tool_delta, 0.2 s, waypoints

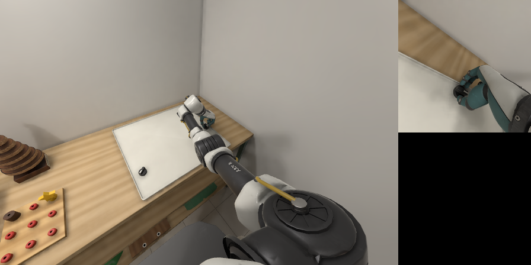R 67 578 664, 0 100 0, 86 0 51, 27, tips 14 26 124, 23 67 125, 6 68 126, -10 40 66, -21 39 60. Base. Head -36 41. Camera 611, 3 70 71, 100 -4 0

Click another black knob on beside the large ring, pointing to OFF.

R500500500500500500499t500499500i500500500m500500500r500500499l500500500
